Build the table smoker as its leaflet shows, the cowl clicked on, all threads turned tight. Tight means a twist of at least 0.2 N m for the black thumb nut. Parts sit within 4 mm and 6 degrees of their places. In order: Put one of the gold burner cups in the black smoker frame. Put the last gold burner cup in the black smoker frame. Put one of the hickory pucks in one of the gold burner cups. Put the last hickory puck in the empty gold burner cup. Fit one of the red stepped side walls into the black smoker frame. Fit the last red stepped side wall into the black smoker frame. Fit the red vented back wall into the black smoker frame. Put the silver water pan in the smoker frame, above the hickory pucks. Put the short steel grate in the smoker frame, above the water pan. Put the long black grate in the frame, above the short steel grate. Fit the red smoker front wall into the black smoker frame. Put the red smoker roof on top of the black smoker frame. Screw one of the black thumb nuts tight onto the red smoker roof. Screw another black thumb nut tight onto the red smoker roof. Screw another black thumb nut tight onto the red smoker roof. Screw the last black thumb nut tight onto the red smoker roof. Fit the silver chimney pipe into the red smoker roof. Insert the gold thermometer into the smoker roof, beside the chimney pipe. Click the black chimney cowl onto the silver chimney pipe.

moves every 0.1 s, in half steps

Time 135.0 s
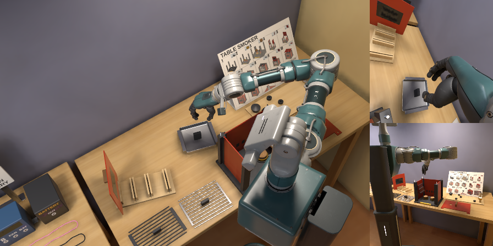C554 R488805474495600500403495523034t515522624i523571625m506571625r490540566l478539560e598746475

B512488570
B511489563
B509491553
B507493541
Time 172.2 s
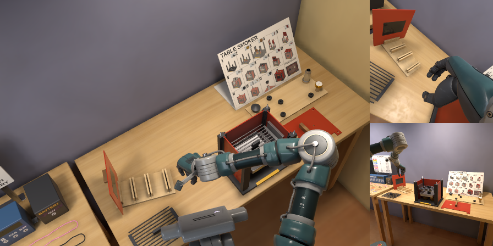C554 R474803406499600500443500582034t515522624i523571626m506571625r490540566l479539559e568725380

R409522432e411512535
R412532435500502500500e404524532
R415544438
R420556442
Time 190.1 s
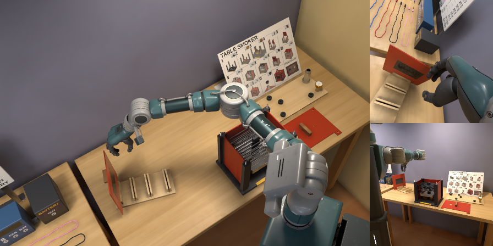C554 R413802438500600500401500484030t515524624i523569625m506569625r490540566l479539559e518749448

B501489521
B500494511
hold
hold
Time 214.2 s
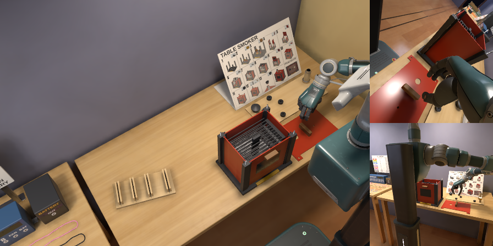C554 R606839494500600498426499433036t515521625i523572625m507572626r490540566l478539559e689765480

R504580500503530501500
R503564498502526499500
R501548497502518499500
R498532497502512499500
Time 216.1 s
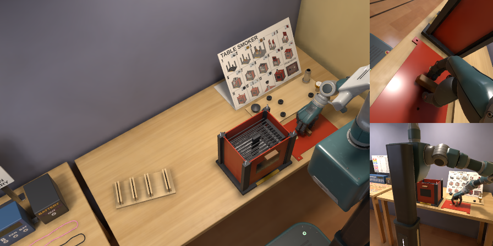C554 R608864494500600500415500447036t515521625i523572625m507572626r490540566l478539559e687774479

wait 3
R499498498
hold
hold
Rt500507500i500496500m500494500
hold
Ri500496500m500494499
Rt500506499i500496500m500494499
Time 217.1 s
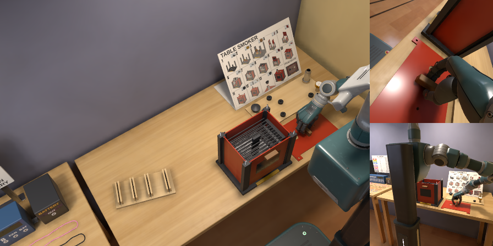C554 R608864494500600500415500447025t515528625i523568625m507566625r490540566l478539559e687774479

Rt500505500i500496500m500495500
Rt500505500i500496500m500496500
Rt500504500i500495500
Rt500505500i500495500m500501500
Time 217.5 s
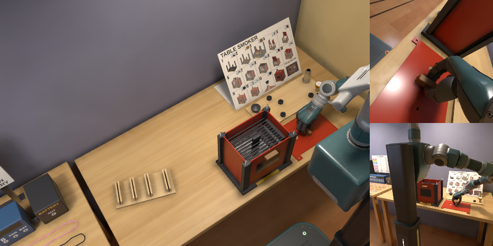C554 R608864494500600500415500447015t515533625i523564625m507562625r490540566l478539559e687774479

Rt500503500i500495500
Rt501507498i500497499m499496499
Rt502522491i498490496m499488495r500501498l500500498
Rt505536481i497482492m499482491r500500497l501500497
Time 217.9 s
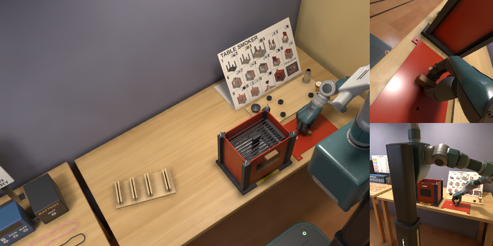C554 R608864494500600500415500447012t515535624i524562625m506562625r490540565l478539559e687774479

Rt505538478i497480491m499481490
Rt505538479i497479491m499480490r500500497l501501497
Rr500500497
Rl500500498
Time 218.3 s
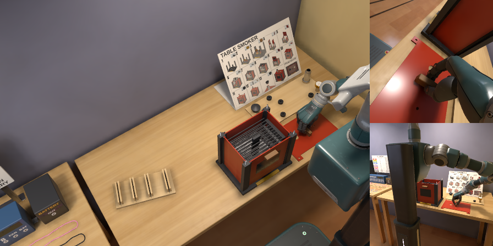C554 R608864494500600500415500447010t516536624i525561625m511561624r491540561l479540555e687774479

Ri496480492r500500497l500500498
hold
Rl501498500
Rr499500499
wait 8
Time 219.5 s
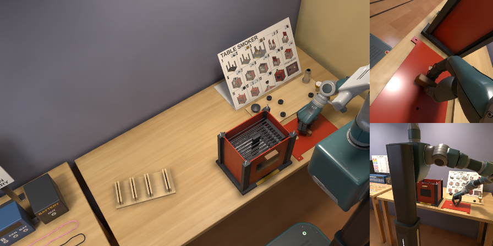C554 R608864494500600500415500447010t516536624i525561625m510561625r490540558l479538554e687774479

R499478498
R501456497e511472502
R499430498
R498412497
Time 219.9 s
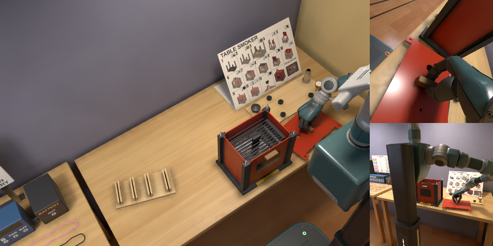C554 R608857494500600500415500447009t514536624i525559625m511561625r490540558l479538554e689770479

R498396497
R501388497
R501386497
R499386498
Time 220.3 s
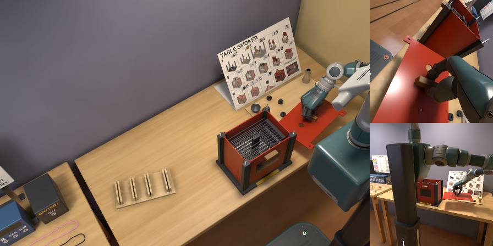C554 R608835494500600500415500447009t513536624i525559625m511561625r490540558l479538554e695761476

R499386498
R499386498
R498386497
R494390494
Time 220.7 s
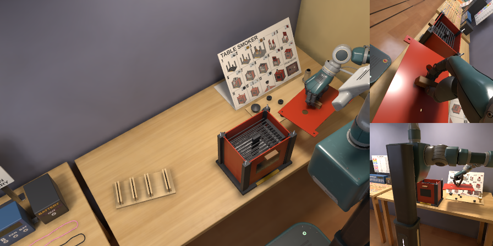C554 R608812494500600500415500447009t513536624i525559625m511561625r490540558l479538554e698755474

R474402486
R447422472
R420454461e452510544
R404480454e442514551
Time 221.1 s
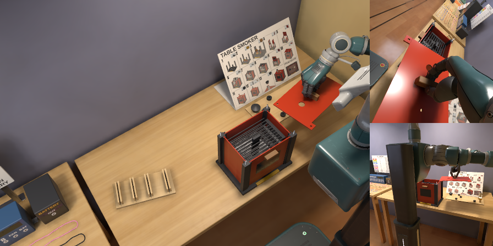C554 R598796490500600500415500447009t513536624i525559625m511561625r490540558l479538554e692756480

R398494451499500503500e429520552
R400496450e422522549
R401496449e414520547
R401496449e407516545
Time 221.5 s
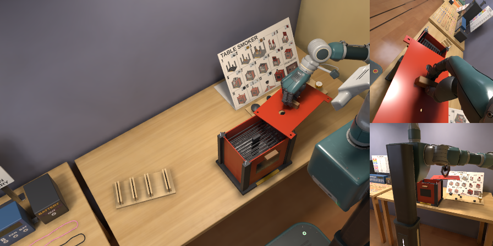C554 R577796480499600499415499447009t513536624i525559625m511561625r490540558l479538554e675760491

R400498450e400514540
R400496450e398510534
R400496450e394508527
R405496451e399506519
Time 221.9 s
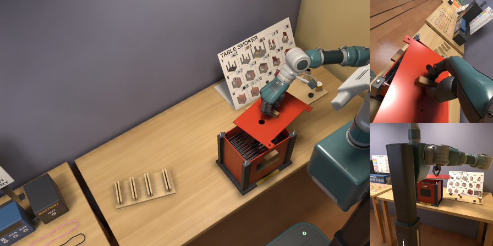C554 R556796471499600499415499447009t513536624i525559625m511561625r490540558l479538554e653762499

R418500457e412508511
R434504466e432508505
R456508476e453506501
R473510484e474506500
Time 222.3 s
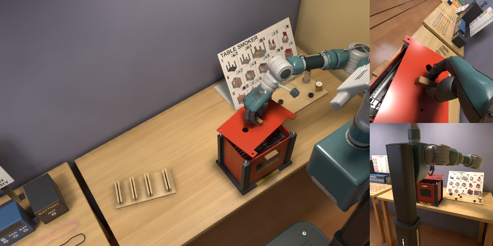C554 R541797464499600499415499447009t513536624i525559625m511561625r490540558l479538554e637764500

R490508492e490506499
R497502495e500504500
Re503498501
hold
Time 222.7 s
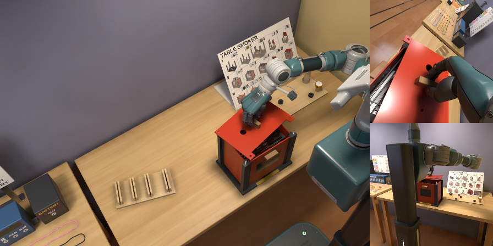C554 R540799463499600499415499447009t513536624i525559625m511561625r490540558l479538554e636764500

hold
R504498488501510502500
R510502479501522502500
R514504474501526502500
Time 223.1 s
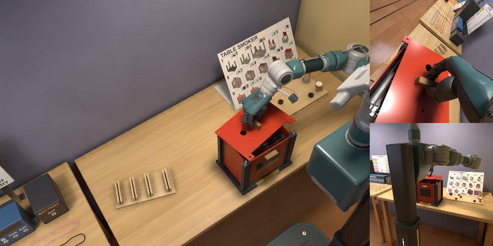C554 R541799462498600500411498454009t513536624i525559625m511562625r490540558l479538554e638764500

R513504475503526501500
R506502484
R502504492500506500500
hold
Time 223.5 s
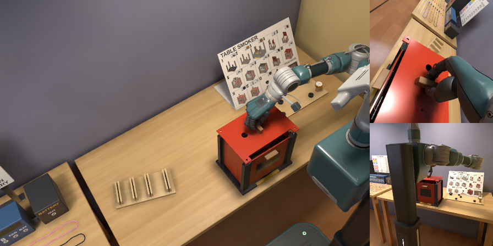C554 R542801459498600501407498465009t513536624i525559625m511562625r490540558l479538554e639764500

hold
hold
hold
hold
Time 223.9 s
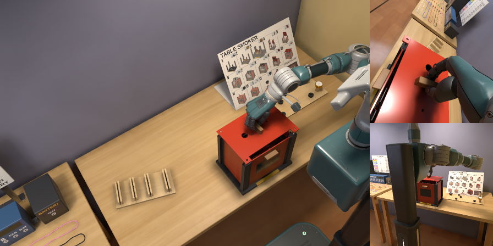C554 R543801459498600501406498465009t513536624i525559625m511562625r490540558l479538554e639765500

hold
R500498496
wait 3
R500496496500502500500
R500498496500504500500
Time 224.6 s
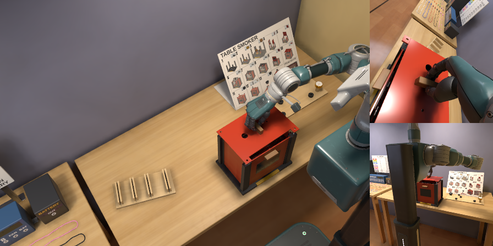C554 R542801459498600501406498465009t513536624i525559625m511562625r490540558l479538554e639765500

R500500496500504500500
R501502497
R501502497
R501504497
